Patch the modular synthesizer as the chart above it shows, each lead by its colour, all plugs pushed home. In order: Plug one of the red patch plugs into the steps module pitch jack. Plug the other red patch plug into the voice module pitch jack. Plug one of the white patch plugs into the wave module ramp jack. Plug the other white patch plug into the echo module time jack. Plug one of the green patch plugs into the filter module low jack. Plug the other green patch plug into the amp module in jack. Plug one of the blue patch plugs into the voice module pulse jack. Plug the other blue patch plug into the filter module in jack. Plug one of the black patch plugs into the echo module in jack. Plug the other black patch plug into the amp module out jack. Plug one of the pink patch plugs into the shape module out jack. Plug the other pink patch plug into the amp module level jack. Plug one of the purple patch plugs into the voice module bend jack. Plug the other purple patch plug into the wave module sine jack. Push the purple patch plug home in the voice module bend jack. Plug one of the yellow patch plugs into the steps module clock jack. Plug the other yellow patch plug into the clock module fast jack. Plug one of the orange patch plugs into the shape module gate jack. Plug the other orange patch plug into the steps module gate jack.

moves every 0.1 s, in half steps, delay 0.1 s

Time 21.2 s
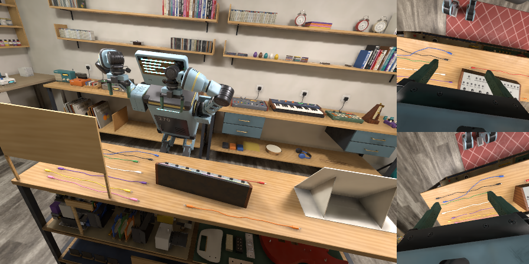C528 R387594522501600501597500477110e344560582 L470603505499600500598501478110e542572499

hold
R500496500 L500496500e495508491
R500484502e503482504 L500484502e485516476
R502470502e507466509 L500470502e477514471
R502456502498500500500e509456511 L500456502498500500500e475504475
R500446502e511452509 L502446502e474496481
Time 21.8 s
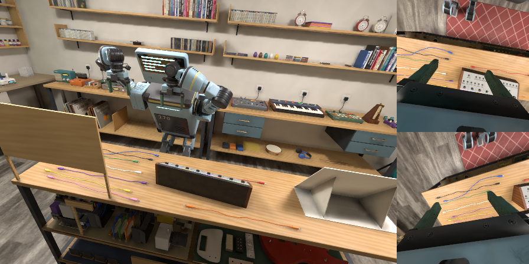C528 R388589522501600500597499477110e345556583 L470598505499600500598501478110e539575495

R500450502e509452507 L500450502e481484490
R500456500e507454507 L500456500500500500500e492470499
R500456500e507454507 L500458500e499462506
R502460502498500502500e505454509 L500460502e503460508
R502460502e505452509 L500458502e503458508
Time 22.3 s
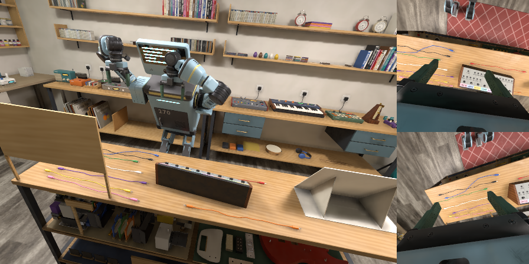C528 R388575523500600499597500477110e348540586 L470584506499600499598501478110e535566494

R500456500e507448509 L500456500e503456510
R500454500e509448509 L500456500e502456512
R500460500e509450509 L500462500e504458513
R500464498e509450509 L500464498e504462513
R499470496502500498500e509450507 L499470496e506464513
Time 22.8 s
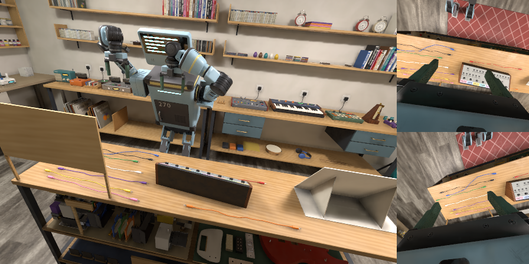C528 R388564523500600499597500477110e350529588 L470573506499600499598501478110e536557496

R499484494e508460503 L499484496502500500500e507474511
R499500494502500500500 L499500494
R499508496502500500500
hold
hold
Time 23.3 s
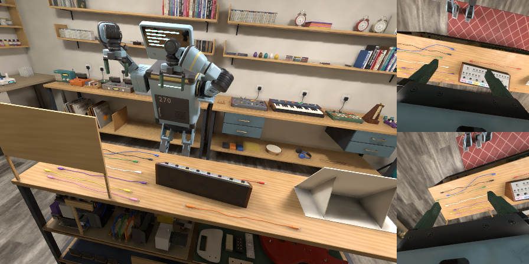C528 R387562521501600501597500477110e351522588 L470571504499600500598501478110e537552498

hold
hold
L498500502502500500500
L495502505504502502500
R500498500 L491504509505502505500
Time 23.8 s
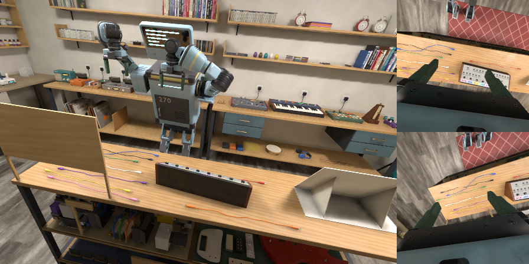C528 R388562522501600501597500477110e351521588 L470571505499600501598501478110e537552498

L488504515507500505500e504496502
L483506520511500507500e504496502
L479506524515502510500e504496502
L474510527519502510500e504500500
L472506533521500513500e502500500
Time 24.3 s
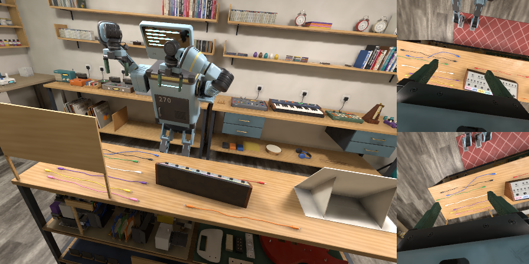C528 R388562522501600501597500477110e351521588 L465573510492599511597510477110e537552498

L469504540524500515500e502506498
L466502544526498517500e504500500
L462500546530496518500e504500500
L460496545534494518500e508506499
L458484547536492521500e510502501
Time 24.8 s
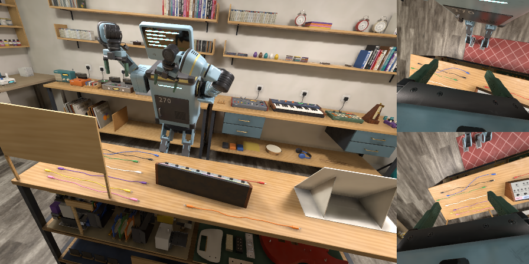C528 R388562522501600501597500477110e351522588 L456574521478591535594529484110e538553498

L456484547538488521500e508502501
L452480542542486519500e506510497
L449468538544482522500e506502501
L446466530548478520500e508506499
L445460519548474518500e508506499
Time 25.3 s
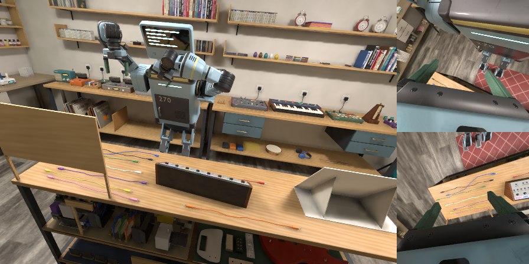C528 R388562522501600501597500477110e351521588 L441566534453562563586549516110e540553498

L445458505550468516500e510506499
L443454491550464516500e512502501
L443458475551460514500e510502501
L444460461551456510500e510502501
L447470443551452508500e510508499
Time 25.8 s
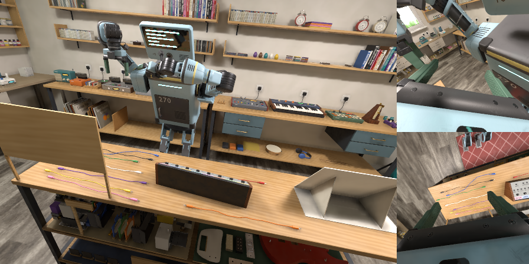C528 R388561522501600501597500477110e351521588 L427556531428527564568542560110e542554498

L451480423552450504500e510508499
L459492410550446502500e512504501
L466512397549444498500e510504501
L476526388547442494500e510504501
L486542383548440490500e512502501
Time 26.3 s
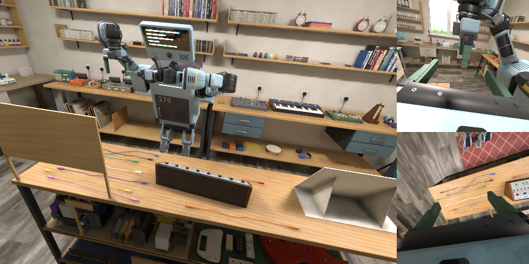C528 R388561522501600501597500477110e351521588 L416554508404503528528504596110e544555498

L500560383546440486500
L516576383543440481500
L530582385541440479500
L544594387539440477500e506504501
L556598390537440474500e504508499
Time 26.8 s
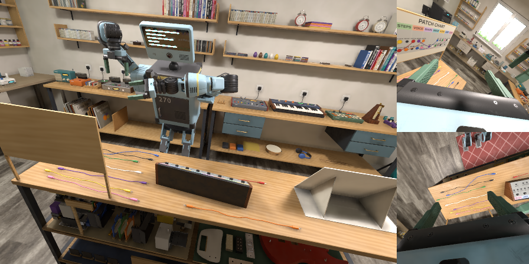C528 R388561522501600501597500477110e351521588 L421576473407521471465462585110e547556498

L569602396536440472500e502506498
L581602403534440470500e498498500
L589596414534444470500e496498500
L593586429532448470500e496498500
L597586446532450468500e494502497
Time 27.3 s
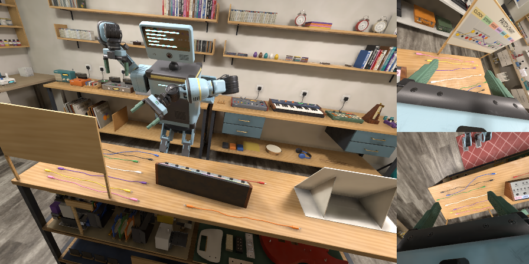C528 R388561522501600501597500477110e351521588 L440600450438554443422456544110e548557498

L598578460530454469500
L594568473530460471500
L588560487528464471500
L581552498526468473500
L572542505525472477500
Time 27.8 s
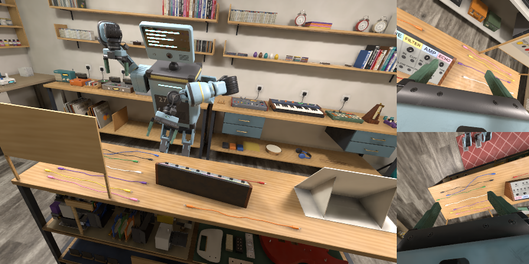C528 R388561522501600501597500477110e351521588 L466620442479582446403475499110e547558498

L565536510523474481500
L557528511520478482500
L547522512518484484500
L537516513516486488500
L529512512511490489500
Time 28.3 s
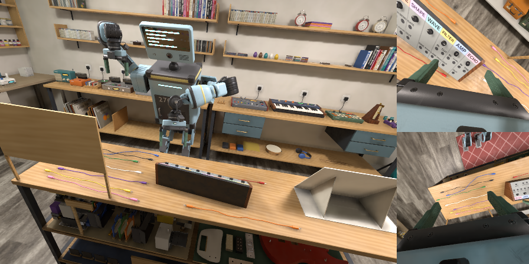C528 R388561522501600501597500477110e351521588 L482629445505593463403495475110e547559497

L521508509509492493500
L511504505
L506502503502498498500
hold
hold
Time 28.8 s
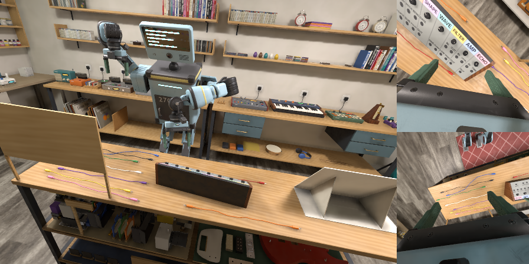C528 R388561522501600501597500477110e351521588 L485630447510594467404500471110e547559497

hold
B501503503
B503507507
B506511511
B508516515
B510520519
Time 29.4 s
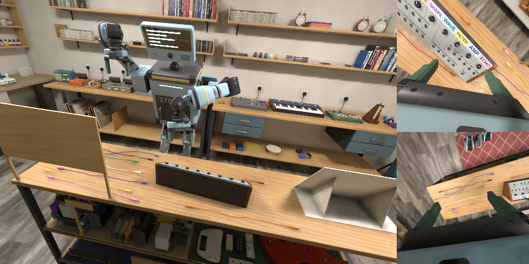C528 R392561518501600500598499479110e356521581 L492629445511594467405500469110e554559497

B511523522
B513526526
B514530529
B515533531
L502502498 B516535533
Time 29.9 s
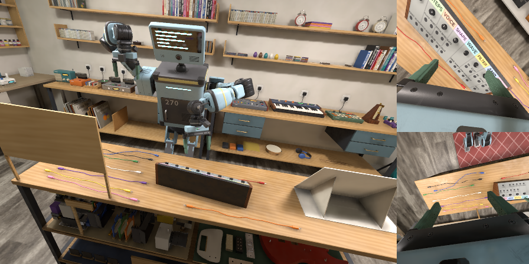C528 R410561503501600501599499487110e367521565 L515629439513594468408500461110e571559496

B517536535
B517537536
B518538536
B518538537
B518538537
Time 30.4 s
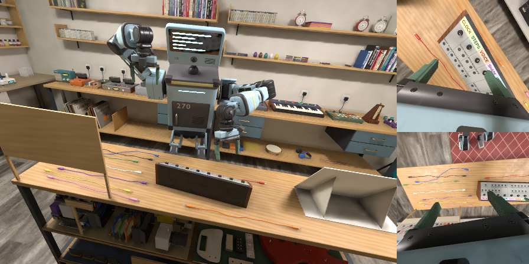C528 R440562484500600501600500500110e390521539 L553630434517594470414500449110e601559498

B517537536
B517536535
B516534533
B515532531
B513530528
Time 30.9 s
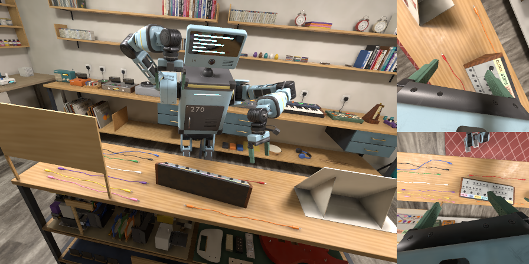C528 R474561468500600501599500514110e416521516 L593630434521594473421500438110e631559503

B512526525
B511523522
B509519519
B507515515
B506510510
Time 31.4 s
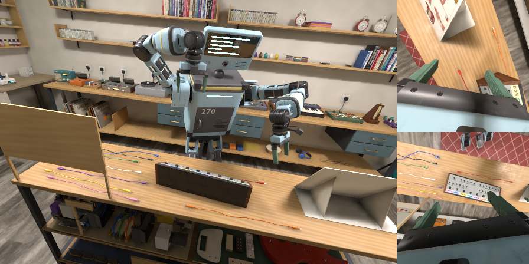C528 R500561460500600501597500524110e438521502 L621630438523594475428500431110e653559511

B504506506
hold
hold
hold
hold
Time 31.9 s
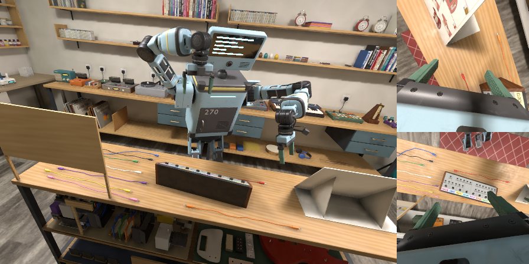C528 R503561459500600501597500525110e440521500 L625630438524594476429500430110e655559512

hold
hold
hold
hold
hold
R500500500500502498500
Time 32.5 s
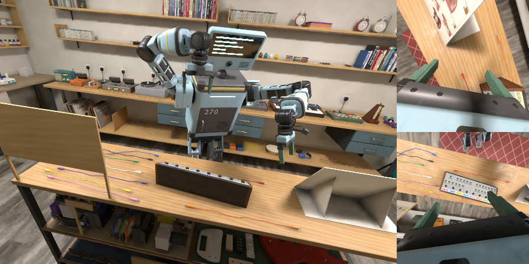C528 R503561459500600501597500525110e440521500 L625630438524594476429500430110e655559512

R500500500500504496500
R498500502501508494500
R498498502503512490500e488500513
R500496504504516486500
R500496504504520482500e478504517
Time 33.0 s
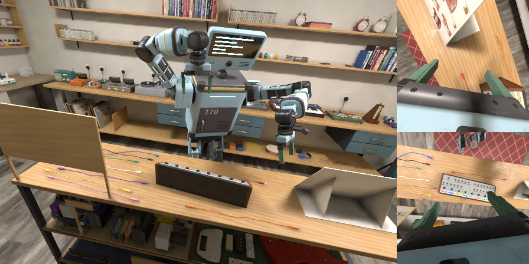C528 R503561459507600502598493518110e438522501 L625630438524594476429500430110e655559512

R498496502505524478500e473506523
R498492502507530475500
R500490504510534471500e467512526
R500486502512536465500e464512532
R500480500515540462500e460518531
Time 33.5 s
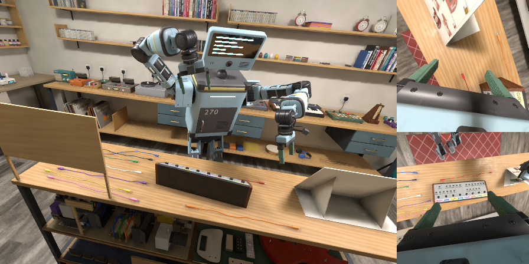C528 R503559460534594503593467486110e429525509 L625630438524594476429500430110e655559512

R500476498517542458500e458524531
R500472496522544454500e456528533
R499466492526546451500e456532533
R495460489531548447500e454536531
R492456485535548444500e454542529
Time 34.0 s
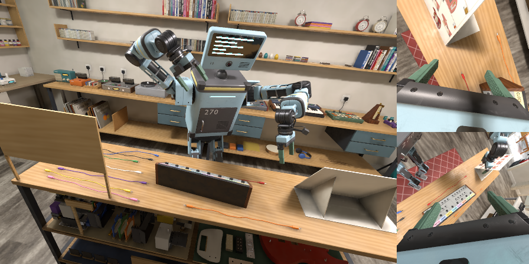C528 R503550458572570498556441442110e417533518 L625630438524594476429500430110e655560512

R486450480542548439500e454548529
R481450473548546435500e457554523
R474446469553542432500e457558519
R466448464559538431500e460562513
R459452457565534427500e465566508
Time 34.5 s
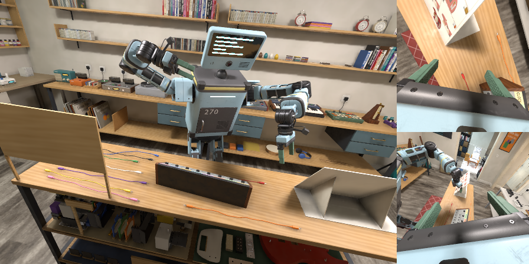C528 R497536450596520482490465407110e406547524 L625629438524594476429500430110e655559512

R454462450572528426500
R453472444576522425500
R453484440580516425500
R458502434584510426500e484568482
R468520432587504428500e489570474
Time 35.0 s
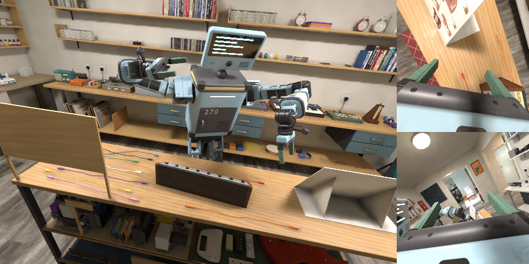C528 R484531435587473459476550417110e399566522 L625630438524594476429500430110e655559512

R482536431591498431500e494568467
R500552434593492433500e498562464
R520566440594488437500e503554458
R541586445598484444500
R561588459597482450500
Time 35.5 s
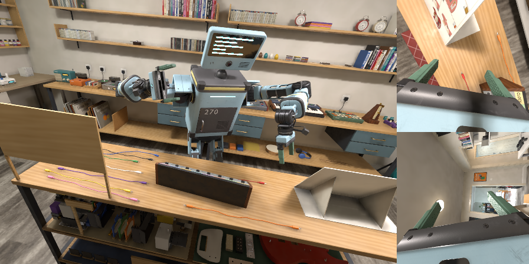C528 R485544419573469439524595480110e399580514 L625630438524594476429500430110e655560512

R580600476598482458500e519534444
R594606493597480468500e525520443
R601608513595480478500e527512443
R607614533592482487500e531506443
R601612551587484499500e533498446
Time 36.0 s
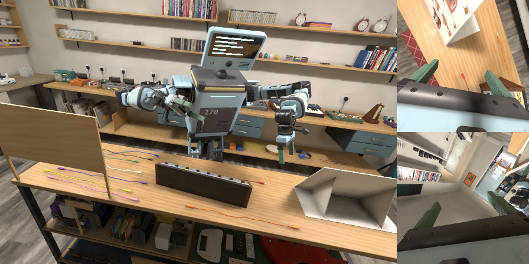C528 R509573417578503437548560563110e405588498 L625630438524594476429500430110e655560511

R591608566579486510500e537488446
R579612578574488521500e535488448
R560604584565490530500e536478452
R540598588556492537500e535470458
R519592589549494542500e535468462
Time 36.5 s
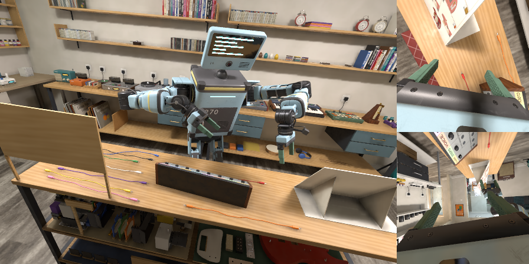C528 R531604440576556468535507593110e416583482 L625630438524594476429500430110e655559512

R502586585541496545500e534468466
R484576579535498547500e534462472
R471564571528498548500e533460476
R462554562524500547500e533462478
R455544555518500547500e530464482
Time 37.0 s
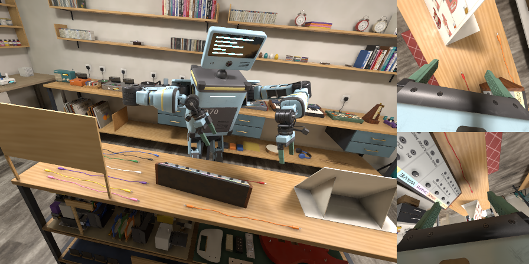C528 R526624460544589492534491594110e425573474 L625630438524594476429500430110e655559512

R450536546515502544500e528468485
R449526540511502540500e523468491
R449520534509502537500e521468493
R452512526508504533500e521472495
R459508521506504529500e521476495
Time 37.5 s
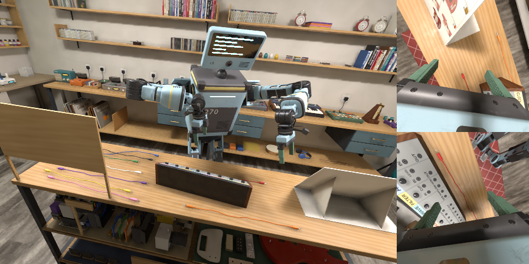C528 R512630471509600502539495592110e431565472 L625630438524594476429500430110e655559512

R464506518503502525500e517480496
R470502512502502520500e512482498
R477500509502502514500e510488499
R485498506501502510500e506492499
R494502503e504496499
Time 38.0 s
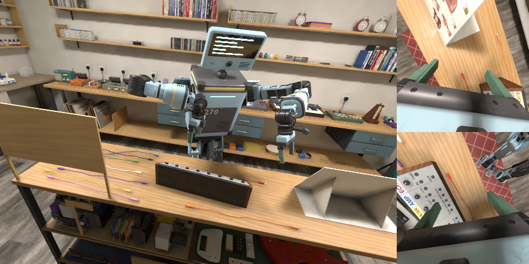C528 R505631474493600504542500591110e433561472 L625630438524594476429500430110e655559512

hold
hold
hold
R498500500503492510500 L502500500497494496500
R494502501503484521460 L500502500493486489460
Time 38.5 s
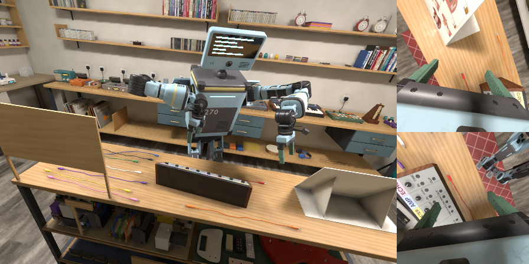C528 R505631474488599504540501592110e435560471 L625630438525593475430500428110e655559511

R488516501504476531460 L490524503490480483460
R480532500505472537460 L475548509488478480460
R474548501505474537461 L458574513488478480460
R472556501504476533500 L448588516488478480460
R472562501504476533500e562524471 L441596519488480482473e425546438
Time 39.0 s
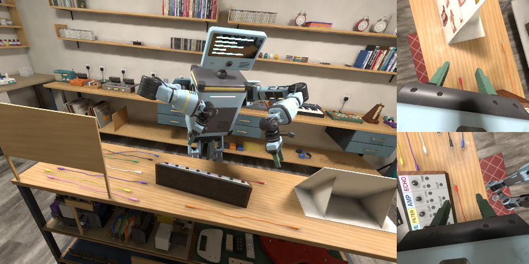C528 R499640475458591503516505599050e451562462 L617645441546585473446503416047e644564501

R472562501504476533500e566528472 L443596519488480482500e418552444
R476566499506474533500e572538473 L451594518488480482500
R480570498506474533500 L462594513488480482500e430586459
R488562499503478529500 L481576508490482485500e455586476
R494548499502484520500 L496552503493486489500e473564491
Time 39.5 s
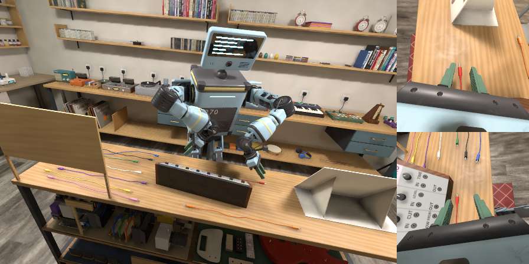C528 R493657475435575495494501600050e467570456 L606668445563574475461501408034e627579490

R498526500503492510500 L502526502497492496500
R500508500501498504500 L500510502
hold
L500500500500500500500
R500500500
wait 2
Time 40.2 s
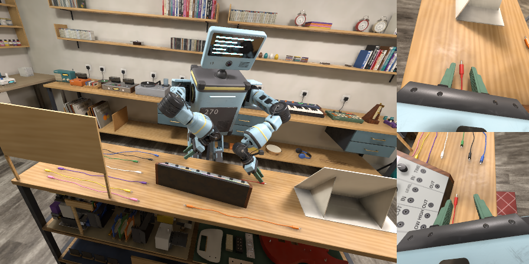C528 R493661475429570492488499599050e475576454 L606672445566571476466500406034e623587489

L504512499500500500486
L510526497
L508530497
L504526497e502526500
L500516500e502520502
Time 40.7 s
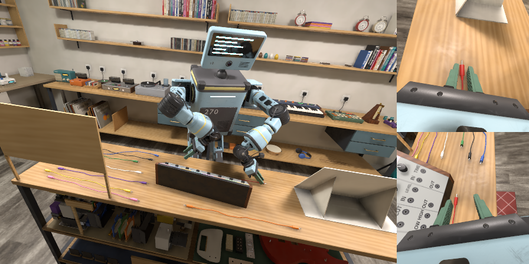C528 R493661474430571492488499599050e475576454 L607678445566571476466500406020e623592489

Le502508500
L500502500
L500502500500500500480
hold
L500502500
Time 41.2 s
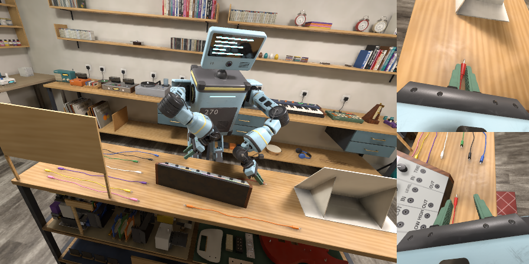C528 R493661475430570492488499599050e475576454 L607678445567571476466500406011e623593489

hold
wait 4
R517500496 L519490508
R535500490 L540480517
R554500485 L564484524500502500500e566484524
R566500484 L579496532e580498536
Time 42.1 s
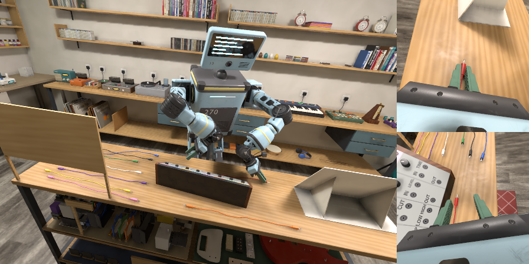C528 R498661473429570492489500599050e477576454 L613676447566571476466500406011e628590490

R573500483 L584500535500502500500e582500540
R571500483 L583500532e583506549
R569500480 L583500532500502500500e580508552
R571500481 L582500534500504500500e579510560
R571506483 L582502534500504498500e571506561
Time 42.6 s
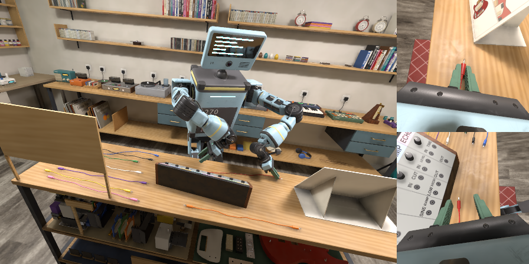C528 R517661468429570492489499599050e492579455 L636676456566571474463500407011e650591501

R569510482 L581500532500504498500e565506564
R564520484 L575498529500504500500e560506568
R558532485 L567502528500504500500
R538542489 L544500518500504500500
R515548494 L519500506
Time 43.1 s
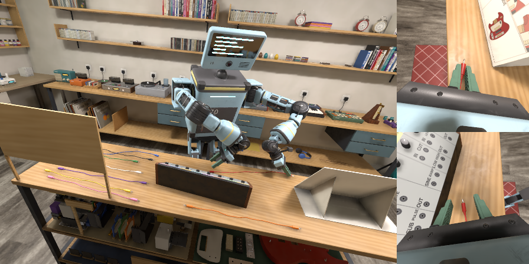C528 R535668463429570492489499599050e509587459 L656676465565571471460500409011e668592520

R502534498
hold
hold
hold
hold
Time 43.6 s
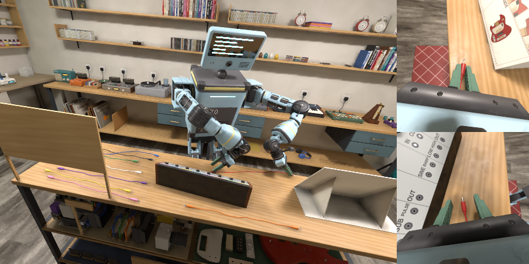C528 R535672463429570492488500599050e510590460 L657676465565571471459500409011e669592521

hold
R504506499500494500469
R508512497498488500500
R508518497498488500500
R506520499500490500500
R504524499
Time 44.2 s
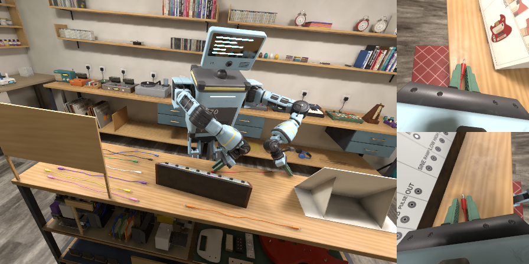C528 R537676463430571486480500598019e512592461 L657676465565571471459500409011e669592521

R502522498
R500514500
hold
hold
R500500500500500498481
hold
